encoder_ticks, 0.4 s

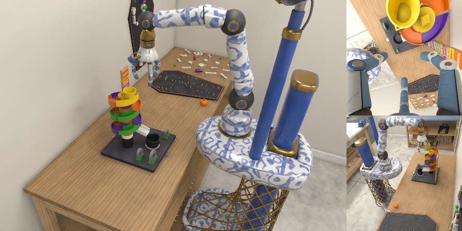R joints -12 10 3 91 -1 79 66, 466 107 390, 1 0 -100, 64 -77 1, 80, tips 0 -48 146, 41 24 146, -41 24 146. Torso joints 577. Base. Camera -28 1091 999, 28 -75 -59, -93 -38 5
1909,2158,2083,3079,2040,2947,2796,80,0,-48,146,41,24,146,-41,24,146,577,0,0,2048

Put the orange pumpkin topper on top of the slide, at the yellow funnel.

2005,2075,2017,3277,2053,2821,2627,80,0,-48,146,41,24,146,-41,24,147,577,0,0,2048
